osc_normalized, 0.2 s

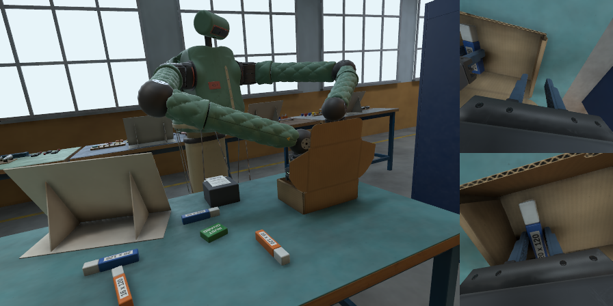R 775 -71 822, 0 0 -100, 20 98 0, 33. L 802 108 916, 14 -3 -99, 21 98 0, 36. Base. Camera 1352 -713 1203, -83 51 -22, 54 84 -10

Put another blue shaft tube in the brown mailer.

[-0.001, 0.000, 0.129, 0.000, 0.000, 0.000, 0.39, 0.000, 0.000, 0.000, 0.000, 0.000, 0.000, 0.35, 0.000, 0.000, 0.000]
